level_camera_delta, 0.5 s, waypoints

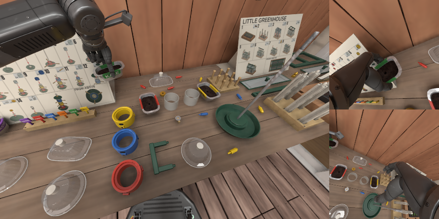R 140 10 290, 0 100 0, -4 0 100, 87, tips 15 -4 124, 23 98 126, 6 98 125, -10 40 66, -22 39 60. L -221 245 411, 0 100 -2, 53 -2 -85, 64, tips 15 -7 124, 23 -88 125, 7 -84 126, -10 -43 56, -22 -42 51. Base. Camera 394, 1 77 63, 100 -1 0

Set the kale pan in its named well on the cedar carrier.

R499500500500500500501t500500500i500500500m500500499r500500500l501500500 L499500500500500500485t500487500i500505500m499507499r500501500l501501501 B494520513
